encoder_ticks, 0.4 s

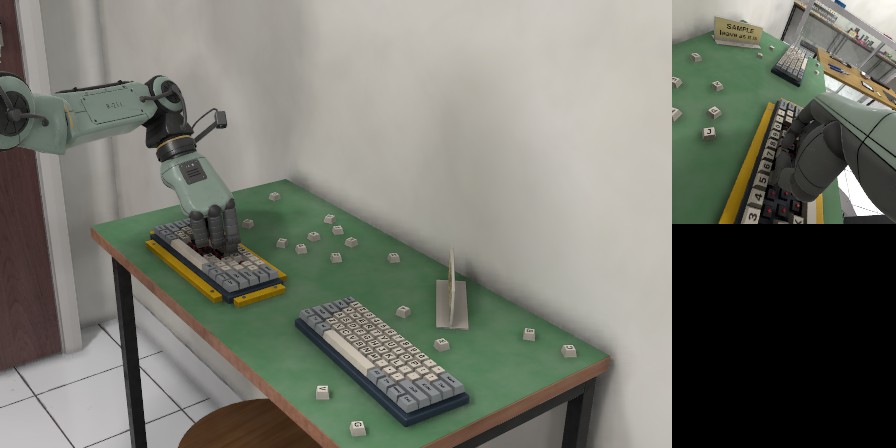R joints -57 8 76 -36 -97 126, 414 270 26, 15 7 -99, 41 -91 0, 2, tips 21 41 129, 24 69 131, 8 54 77, -13 51 68. Torso joints 786. Base. Camera 506 -1043 650, 6 91 -41, 100 -7 1
1397,2135,2915,1642,940,3477,2,21,41,129,24,69,131,8,54,77,-13,51,68,786,0,0,2048

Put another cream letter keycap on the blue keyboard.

1397,2135,2911,1642,943,3480,3,22,39,129,24,70,131,8,54,78,-13,51,69,786,0,0,2048
